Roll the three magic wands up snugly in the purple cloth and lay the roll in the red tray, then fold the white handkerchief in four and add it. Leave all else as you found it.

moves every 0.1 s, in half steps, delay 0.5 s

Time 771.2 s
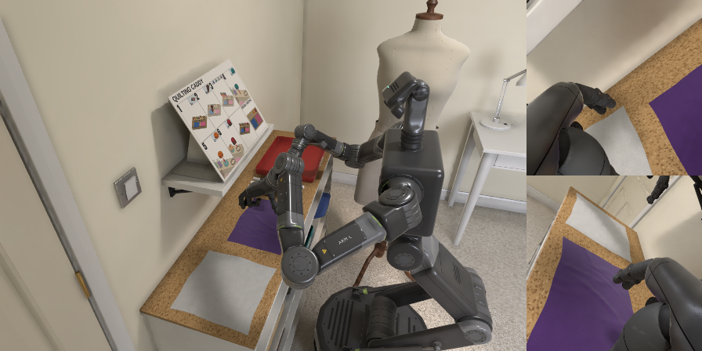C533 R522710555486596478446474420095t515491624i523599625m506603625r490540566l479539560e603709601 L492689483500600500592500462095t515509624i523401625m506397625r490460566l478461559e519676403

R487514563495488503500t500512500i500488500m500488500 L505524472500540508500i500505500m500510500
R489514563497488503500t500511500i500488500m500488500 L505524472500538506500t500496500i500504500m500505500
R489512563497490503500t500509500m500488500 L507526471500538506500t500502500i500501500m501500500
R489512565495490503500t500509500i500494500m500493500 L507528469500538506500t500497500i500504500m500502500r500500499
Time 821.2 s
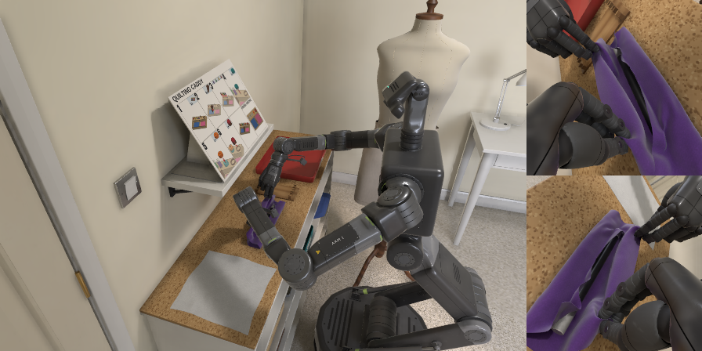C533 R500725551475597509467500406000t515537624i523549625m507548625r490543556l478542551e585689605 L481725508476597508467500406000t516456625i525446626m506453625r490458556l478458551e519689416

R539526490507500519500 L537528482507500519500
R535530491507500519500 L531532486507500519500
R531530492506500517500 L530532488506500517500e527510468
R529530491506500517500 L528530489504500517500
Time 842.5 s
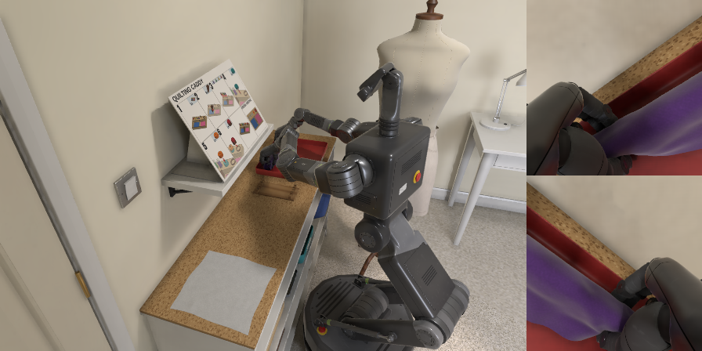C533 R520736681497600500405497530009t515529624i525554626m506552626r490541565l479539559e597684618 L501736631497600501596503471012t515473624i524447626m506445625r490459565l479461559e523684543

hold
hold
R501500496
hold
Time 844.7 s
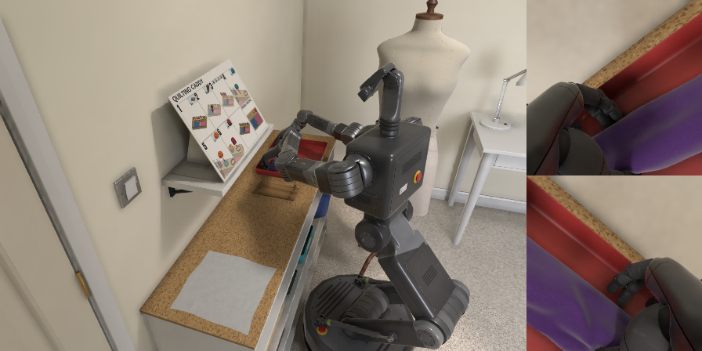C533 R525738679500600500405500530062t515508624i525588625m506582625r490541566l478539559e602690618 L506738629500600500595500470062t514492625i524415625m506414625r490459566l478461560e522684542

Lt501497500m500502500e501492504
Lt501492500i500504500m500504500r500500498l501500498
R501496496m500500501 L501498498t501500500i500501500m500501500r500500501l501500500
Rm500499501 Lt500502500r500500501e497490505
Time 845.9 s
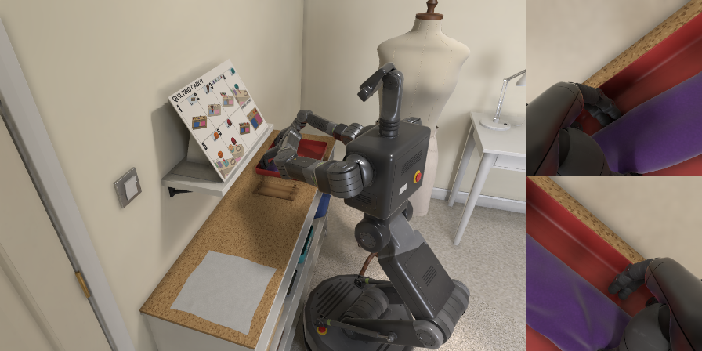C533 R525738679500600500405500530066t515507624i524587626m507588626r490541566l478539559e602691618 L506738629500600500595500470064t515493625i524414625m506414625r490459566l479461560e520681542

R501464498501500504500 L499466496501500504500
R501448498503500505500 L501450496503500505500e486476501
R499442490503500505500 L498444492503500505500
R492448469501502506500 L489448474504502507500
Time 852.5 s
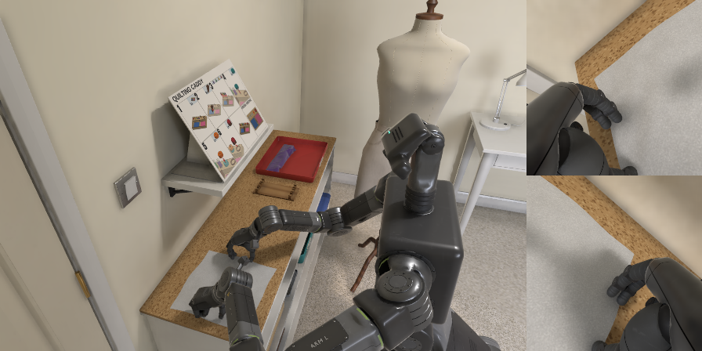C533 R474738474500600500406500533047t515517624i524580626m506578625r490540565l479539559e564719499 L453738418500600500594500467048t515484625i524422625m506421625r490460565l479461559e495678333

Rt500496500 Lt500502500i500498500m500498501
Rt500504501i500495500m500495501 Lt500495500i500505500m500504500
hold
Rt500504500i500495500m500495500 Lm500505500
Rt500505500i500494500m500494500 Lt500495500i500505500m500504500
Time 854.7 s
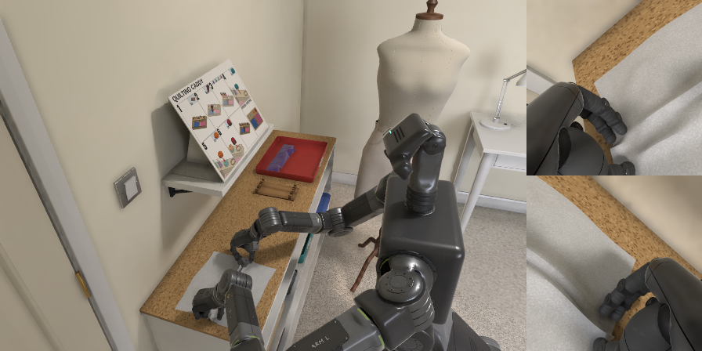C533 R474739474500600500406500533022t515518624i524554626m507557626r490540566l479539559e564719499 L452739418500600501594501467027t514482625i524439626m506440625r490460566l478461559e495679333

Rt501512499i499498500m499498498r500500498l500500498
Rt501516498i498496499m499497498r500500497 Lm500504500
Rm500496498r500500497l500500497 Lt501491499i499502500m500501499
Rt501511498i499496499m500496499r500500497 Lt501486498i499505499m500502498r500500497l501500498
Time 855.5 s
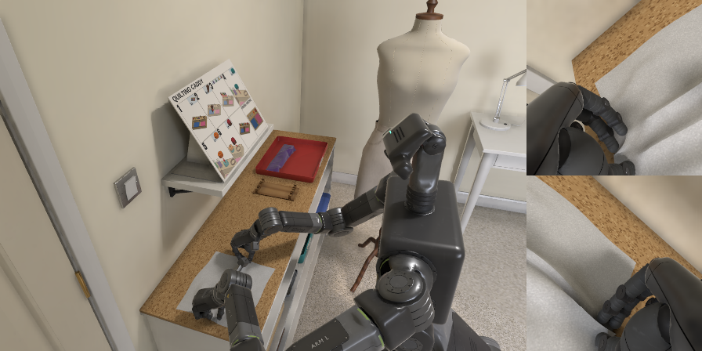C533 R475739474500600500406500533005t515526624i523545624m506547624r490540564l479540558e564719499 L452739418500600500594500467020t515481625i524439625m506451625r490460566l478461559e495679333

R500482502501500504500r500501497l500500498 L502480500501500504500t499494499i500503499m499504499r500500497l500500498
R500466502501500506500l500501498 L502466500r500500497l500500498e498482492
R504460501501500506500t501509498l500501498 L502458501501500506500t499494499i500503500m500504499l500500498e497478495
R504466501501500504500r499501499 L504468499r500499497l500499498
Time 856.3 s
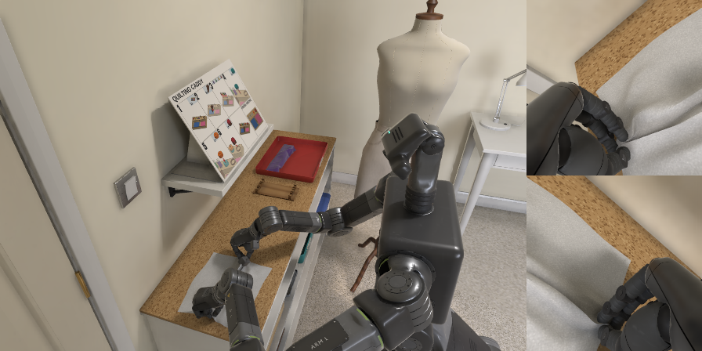C533 R474736474498600500406498533000t515532623i523544623m505544624r490541558l479541553e564719499 L452736418499600501594502467000t517466623i523447624m506455624r490460560l479460554e495678332

Lt499492498i500504499r500498499l500499499
R504494499500500502500 L502494501500500502500
R508476500502500508500r500501500 L508476498502500508500t499491498
R516454498505500513500 L514452497505500513500t499491497
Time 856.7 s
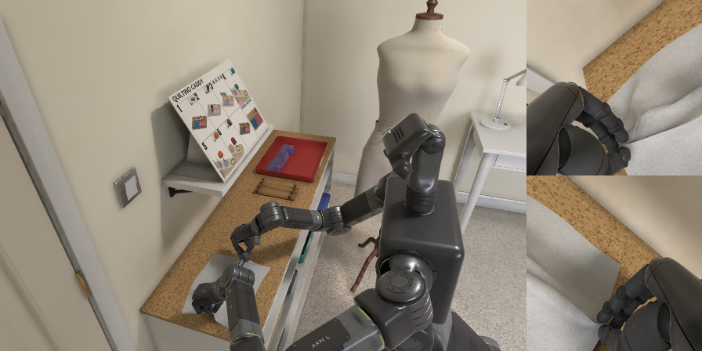C533 R474732475497600501406497533000t515532624i524545624m505544624r490542557l478542551e563718499 L453732417497600501594503467000t517466623i523448624m506455625r490459557l479460552e495675332

R521434495507500519500 L521430493507500519500i499503499
R525424492508500523500 L527422491508500523500
R531422490508500523500e504496516 L534422487508500525500
R541426490508500523500e504496516 L542428485508500523500
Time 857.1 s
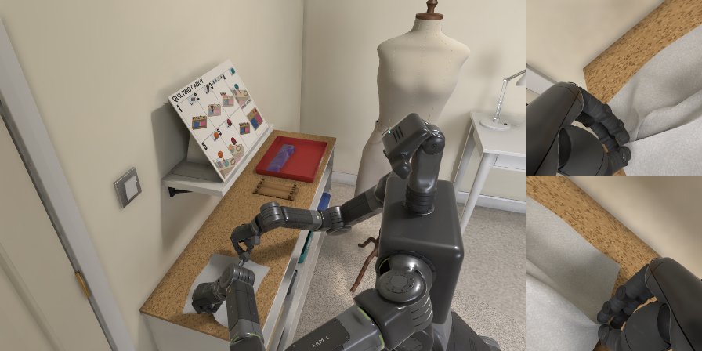C533 R474732474496600501406496533000t515532624i524545624m505544624r490543556l478542551e563718499 L453732418496600501594504467000t517465624i523449624m506455625r490457556l478458551e495675332

R550438485507500521500e509502512 L551440483507500519500
R559452481506500517500e516508504 L561452480504500517500
R565462479506500515500e517508502 L566462477504500516500
R561472480505500511500e517508502 L564472478503500512500
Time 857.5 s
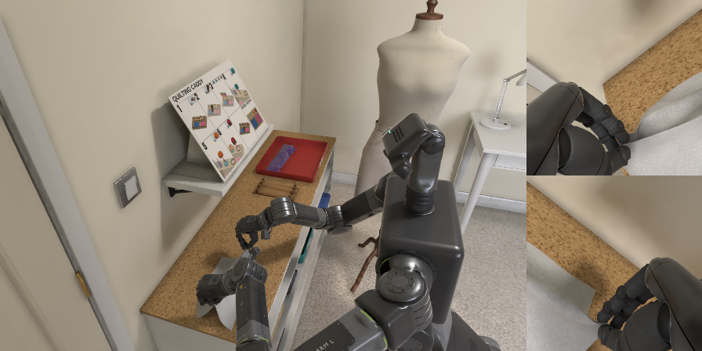C533 R478717473481598506408480532000t516532624i524545624m505544624r490543556l478542551e564718501 L457717416481598507592521467000t517465623i523450625m506455625r490457556l478458551e498672325

R531498492500500500500 L536496487500500502500
R495522503497500488500 L502518500498500492500
R463542516493500481500 L470540512493500481500
R451548519492500477500 L453546520490500476500e482498525
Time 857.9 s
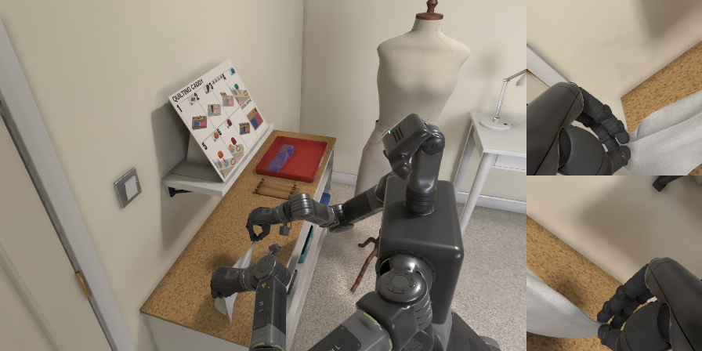C533 R487707470469595510411468531000t516532624i524545624m505544624r490543556l478542551e566718503 L466707413469595511589532468000t517464623i523450625m506455625r490457556l478458551e500671321

R448550521489500474500 L448548521489500474500e479498532
R446550522489500474500 L446550522491500473500e480500534
R448550521489500474500 L447550520491500473500
R447550520492500475500e466476503 L447550520492500475500
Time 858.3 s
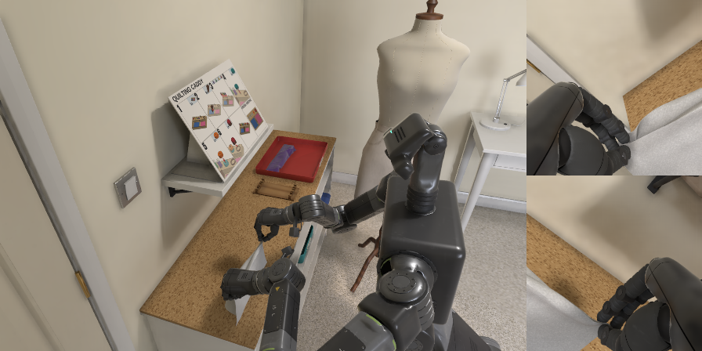C533 R491708469471595510410469531000t516532624i524545624m505544624r490543556l478542551e568719503 L471708411470595511589532468000t517464623i523450625m506455625r490457556l478458551e502671318

R447550520492500475500e462466512 L447550520492500475500
R446550522492500475500e459458517 L447552520491500473500
R450546521489500474500e457454511 L450546521489500474500
R452542520489500474500e454458497 L452542520489500474500
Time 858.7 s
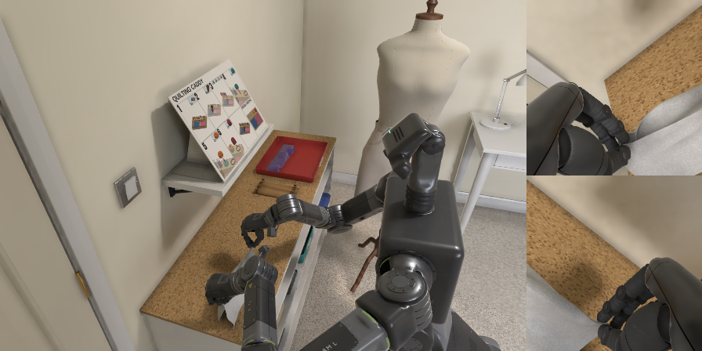C533 R481719472488599504406487533000t516532624i524545624m505544624r490543556l478542551e564718501 L461718414488599504594513467000t517464623i523450625m506455625r490457556l478458551e498671324

R455532520490500476500e455462485 L455534518490500476500
R461526516490500478500 L460526514492500477500
R468518512493500479500 L468518510493500479500
R476514510494500483500 L475512508494500483500
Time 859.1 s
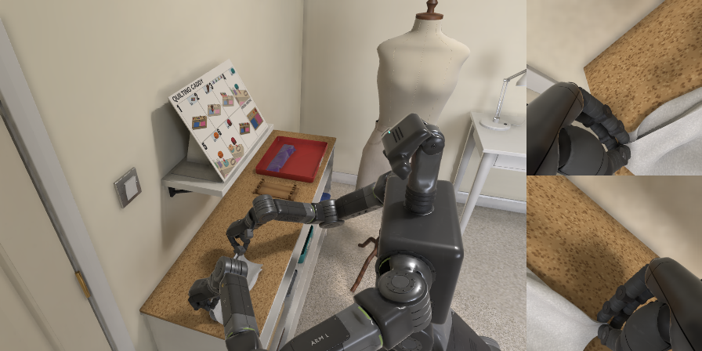C533 R471729476506600499406506533000t516532624i524545624m505544624r490543556l478542551e557712502 L451729418506600498594494467000t517464623i523450624m506455625r490457556l478458551e494673333

L487506505
R497500503
hold
R502498501500500500500
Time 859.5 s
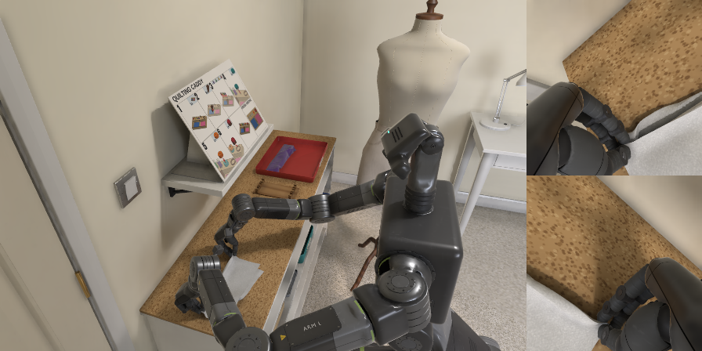C533 R463736479523597492409525532000t516532624i524545624m505544624r490543556l478542551e548704500 L442736421524597492591475468000t517464623i523450624m506455625r490457556l478458551e490674345

hold
hold
R502498500
Rt500506499i499500500m501500500 Lt499495498i500500499m500501498r499500501l500500501
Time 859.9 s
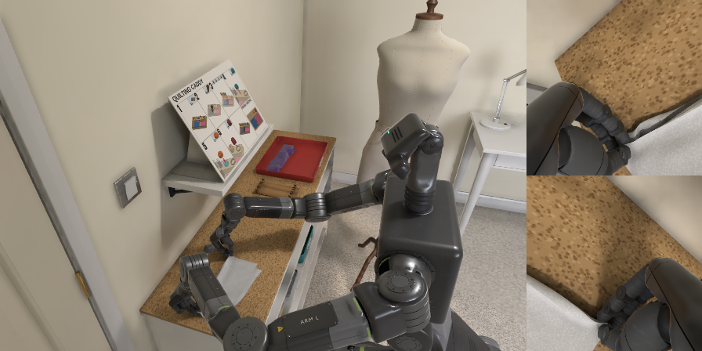C533 R460737480529595490410531532000t516532624i524545624m505544624r490543556l478542551e543700497 L440737422529595490590469468000t517464623i523450624m506455625r490457556l478458551e489674351

Rt500496500i501513503m502515502r500500503l500500502 Lt498506500i501488501m500487501r500502503l501501503
Rt499485501i501529503m501527502r500496506l501497505 Lt498518501i501477502m500474501r500502505l501502507
Rt499480501i500531501m500529501r500498505l501497507 Lt498522501i501475501m500470501r500502508l500502504
Ri499519500m499518500r500498506 L502496501t499517501i500482500m499481500l500501502
Rt500493500i500514499m500512499r500500504l500500504 Li500485499m500488499r500500504l500500502
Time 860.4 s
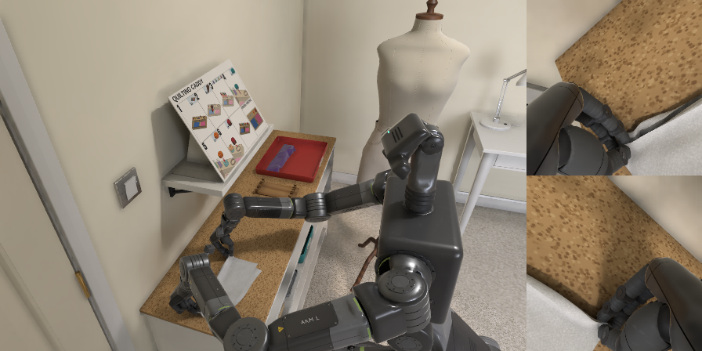C533 R460737480529595490410531532000t516532624i524545624m505544624r490543556l478542551e543700497 L440738422529595490590469468000t517464623i523450624m506455625r490457556l478458551e489674351

Ri500513499r500499503l500500502 Li499487500m500493500r500500502
Ri500513499m500505500r500500502 Li500489500m500496500
Ri500512500m500504501 Li500490500l500500502
Ri500510500 Lm500498500
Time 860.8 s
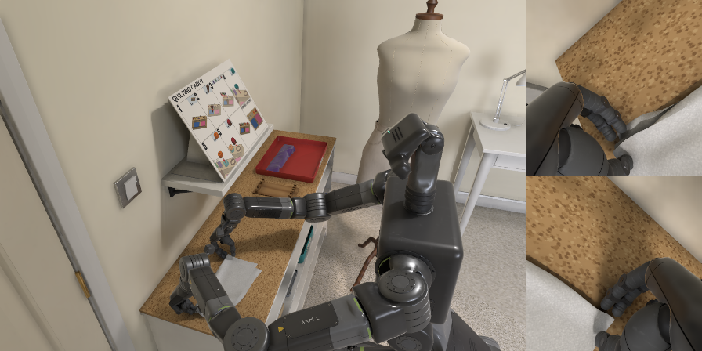C533 R460737480529595490410531532038t515518625i524570626m507572626r490541562l479539557e543700497 L440737421529595490590469468038t515481624i524430625m507428626r490460563l478461556e489674351

R496496507500500502500 L492498502500500500500i500491501m500499500
R484488517501500506500i501509500m500503500 L480488501501500504500i501492501
R481478521503496514500 L475478498505504511500m500501500l501500500
R491468515507490521500i501498501m500499500 L484468496507510521500i501498500
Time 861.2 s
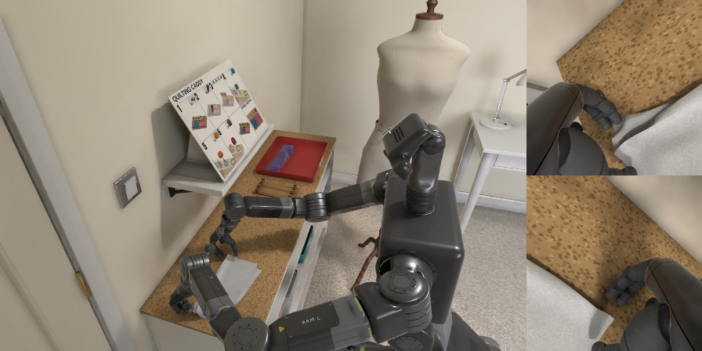C533 R461737480529595490410531531050t515514624i523578624m506579625r490540565l479539559e543700497 L440737422529595490590470468051t515487624i523422625m506420625r490460566l478460558e489674351

R508464508509486529500i500493501 L499464490511514528500i500505500
R519464501510482532500 L514462488514518531500i500507500
R520468499508478531500 L522468488514522531500
R517472496509474529500i500498500 L528472489511526528500
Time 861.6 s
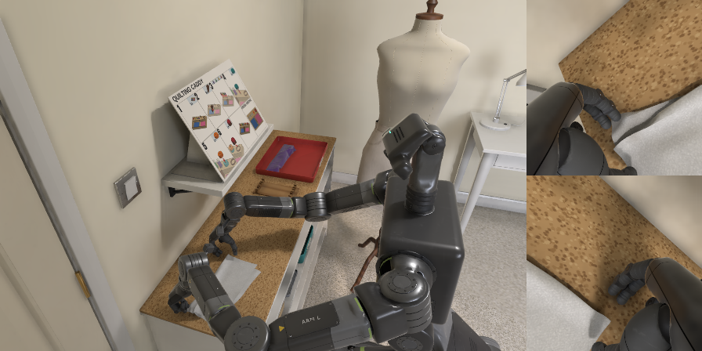C533 R459736481527596490410529532055t515514624i523586625m506581626r490540566l479539560e543699497 L438736422528596490590471468055t515487624i523415625m506419625r490460566l478461559e489674352

R513480493508468523500 L532478490508532523500e519492444
R510486489508464516500 L539484490504536517500e518488450
R505490486506460509500 L543490491501538512500
R504492483506460507500 L546492493498540509500
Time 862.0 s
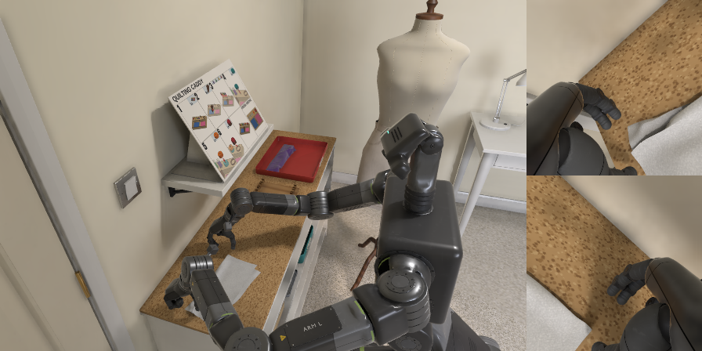C533 R458730483511599497404511525053t515514624i524582625m506581626r490540566l479539560e548703503 L436730420511599495590488459053t515487624i524417625m506420625r490460566l479461559e490673342

R502494483505460505500 L546496493498542507500
R504494483507460504500 L546494493498540507500
R502494485507460502500 L546494493498540507500
R504494483507458504500 L548494492498542507500
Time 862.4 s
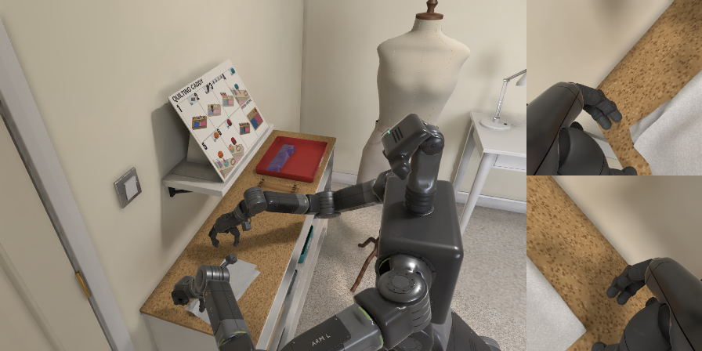C533 R460726482494600504400494504052t515514624i524580626m506580626r490540566l479539560e555706509 L441726418493600501580506440052t515487624i524419625m506420625r490460566l479461559e495671331

R502494485505460505500 L546494493498542507500
R504494484505460505500 L546494493498540507500
R502494485505460505500 L546494493496540507500
R502494485507460504500 L544494493496538507500
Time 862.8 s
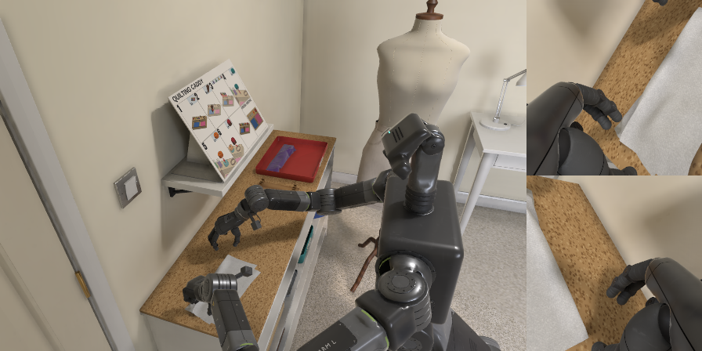C533 R460725478489599506404491473052t515514624i524580626m506580626r490540566l479539560e556704512 L451725417487599502557509419052t515487624i524419625m506420625r490460566l479461559e499669322

R503494487505466503500 L538494495497534505500
R503494489502474501500 L532496494499526504500
R502496493502484501500 L522496497499518502500
hold
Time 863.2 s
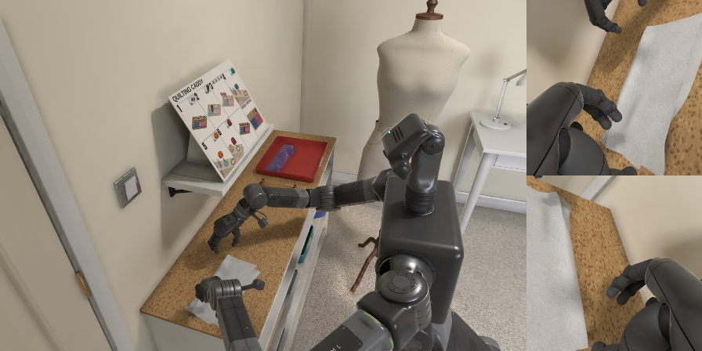C533 R460724475484598507416490447052t515514624i524580626m506580626r490540566l479539560e555702514 L459724415483598505532510406052t515487624i524419625m506420625r490460566l479461559e502668317

R502498500 L502498501500502500500
hold
hold
R497500488500492498500t500497500i500503500m500503500 L505500513498506499500t500503500i500497500m500497500
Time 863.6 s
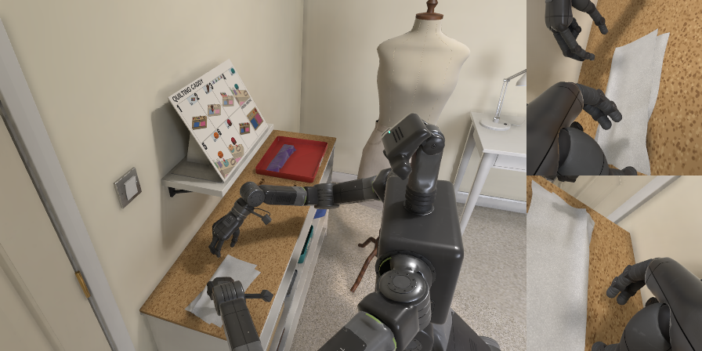C533 R460724472481598507428491431052t515514624i524580626m506580626r490540566l479539560e554700514 L465723414480598507512509401052t515487624i524419625m506420625r490460566l479461559e503667315

R489502474501486496500 L511502528495514497500e480494526
R480504460500478494500 L514504548495522495500
R473506449502472491500 L517506558495528495500
R469508442501468489500 L521508565492532494500
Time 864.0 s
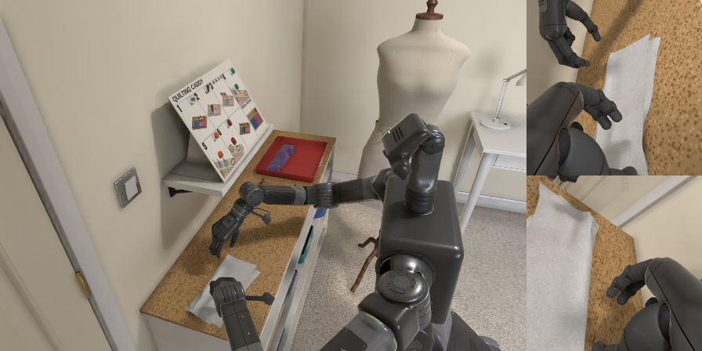C533 R460724472480598507431491428052t515514624i524580626m506580626r490540566l479539560e554700514 L466724414480598507509509401052t515487624i524419625m506420625r490460566l479461559e503667315

R468506438501468489500 L521506569492532494500
R470506439502468491500 L520506569492532494500
R474504445500470492500 L518506564492530494500
R479504456500476494500 L515504550495524495500
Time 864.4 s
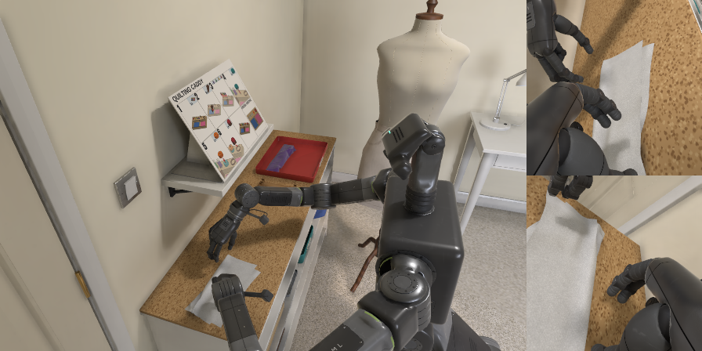C533 R458724467482598506437493423057t515511624i524583626m506583626r490540566l479539560e549698510 L468724419483598507501507400057t515489624i524417625m506417625r490460566l479461559e500666319

R486502469501484496500e468458454 L513502536497516497500
R494500483 L509500518498508499500
R499496496500496500500
hold
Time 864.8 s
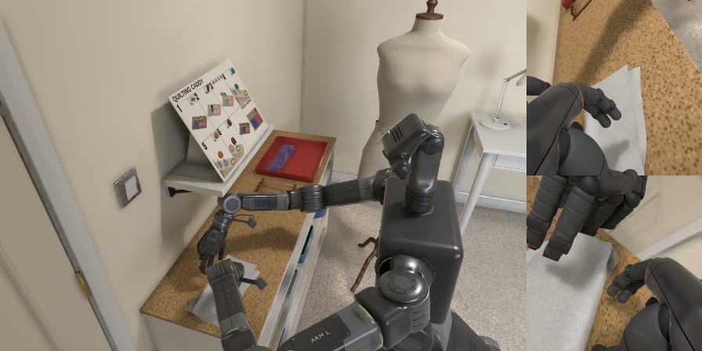C533 R451726455489599504455498411057t515511624i524583626m506583625r490540566l479539560e538691498 L471726432489599505479502402058t515490624i524417625m506417625r490460566l479461559e493669333

hold
hold
hold
hold
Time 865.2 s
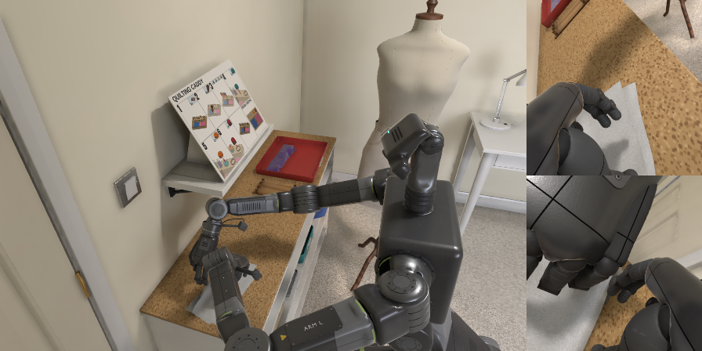C533 R448727448492600503467500406057t515511624i524583625m506583625r490540566l479539560e531683488 L473727439492600503467500406058t515490624i524417625m506417625r490460566l479461559e490670343

hold
R505498503
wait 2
R502496501
hold
R502504500 L502504501500504498500
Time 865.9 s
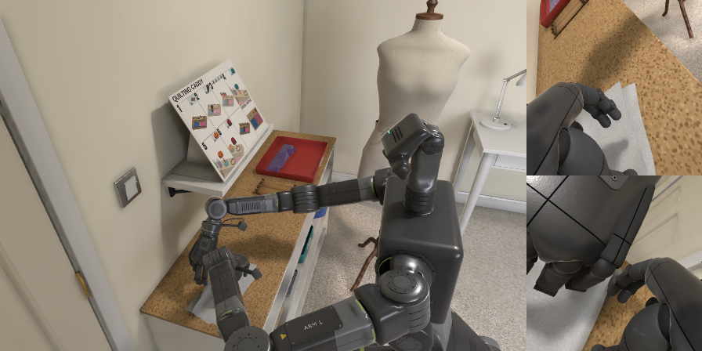C533 R448727448492600503467500406057t515511624i524583625m506583625r490540566l479539560e531683488 L473727439492600503467500406058t515490624i524417625m506417625r490460566l479461559e490670343

R504522499500500498500e497498495 L500516502499508494500
R505534497499500496500e496496493 L499530502498512490500
R504538499499500496500e496494491 L499536502496514491500
R504532499497500497500e495494489 L500536502496512493500
R504528499e497496488 L502530501497508495500
R504520499e498498490 L502524501
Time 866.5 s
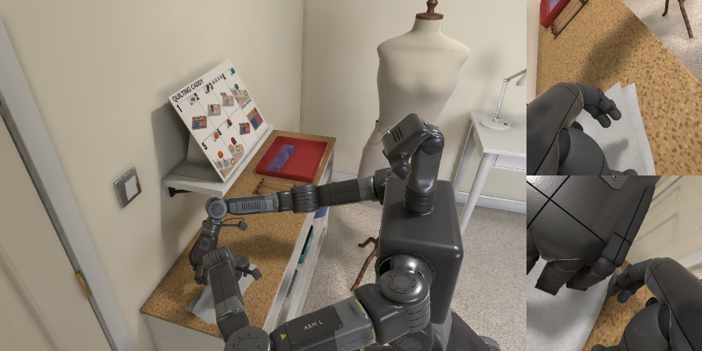C533 R448728448492600503467500406057t515511624i524583625m506583625r490540566l479539560e531683488 L473728439492600503467500406058t515490624i524417625m506417625r490460566l479461559e490670343

R504518499e498500490 L502522501
R502514501 L502518501
L500508500500500500500
hold
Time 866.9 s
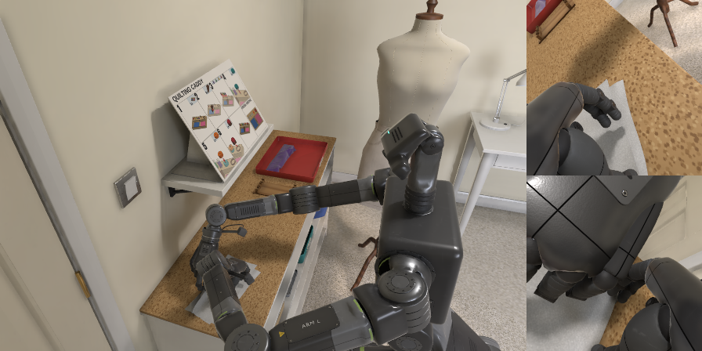C533 R448735448495600502467500406057t515511624i524583625m506583625r490540566l479539560e531682487 L473734439499600501459500409058t515490624i524417625m506417625r490460566l479461559e490675348

hold
Lm500499501
Rt500499500
hold
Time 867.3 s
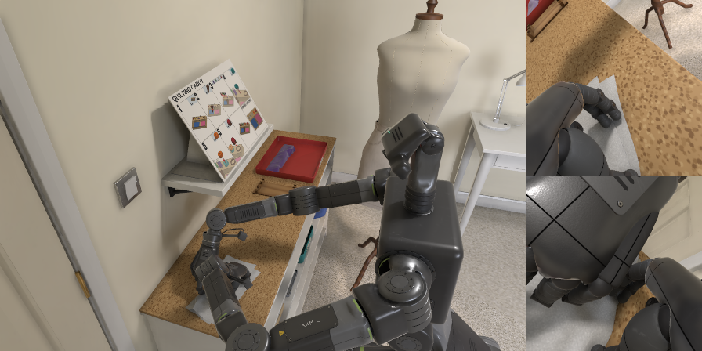C533 R448739448495600501467500406057t515511624i524583625m506583625r490540566l479539560e530682485 L473739439500600500457500410058t515490624i524417625m506417625r490460566l479461559e490677349

Rt500503500i500497500m500497500 Lt500497500i500503500m500502500
Rt500505500i500495500m500495500 Lt500495500i500505500m500505500
Rm500495500 Li500505500
Rt500505500i500495500m500495500 Lt500495500i500505500m500505500
Rt500505500i500495500m500495500 Lt500495500i500505500m500505500
Ri499495500m500495500 Li500505500m500505500
Rt500505500i499495500m500495500 Lt499500500i500505500m500505500
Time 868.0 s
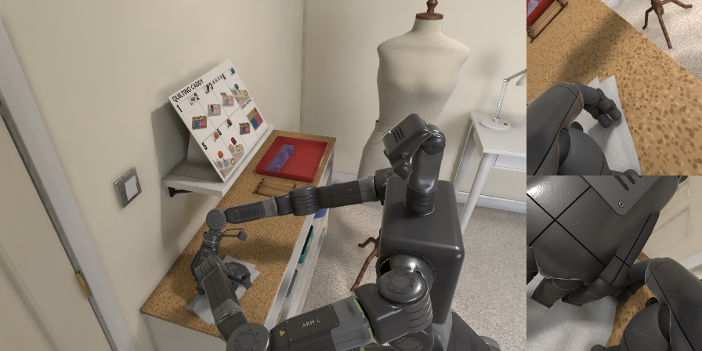C533 R448739448495600501467499406057t515511624i524582625m506582625r490540566l479539560e530682485 L473739439500600500457500410058t515490624i524417625m507417625r490460566l479461559e490677350

Ri500495500m500495500 Li500505500m500505500
Rt500505500i500495500m500495500 Li500505500m500505500
Rt500505500i500494500m500495500 Li500506500m500505500
R505506503t500505500i500494500m500495500 Lt500499500i500506500m500505500
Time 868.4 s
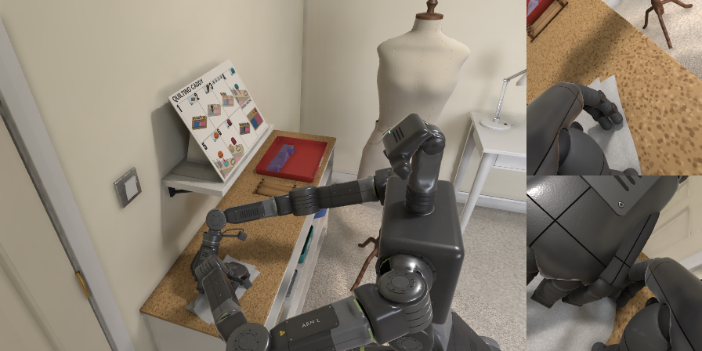C533 R448739447495600501467499406050t515513624i524580626m506576625r490540566l479539560e530682485 L473739439500600500457500410051t515489624i524423625m507422625r490460566l479461559e490677350

Rt501506500i500494500m500495500 Li499506500m500505500
Rt501506500i500493500m500494500 Li499507499m500505500
Rt501506500i500493500m500494500 Li499508499m500505500
Rt500507500i500492500m500494500 Lm500505500
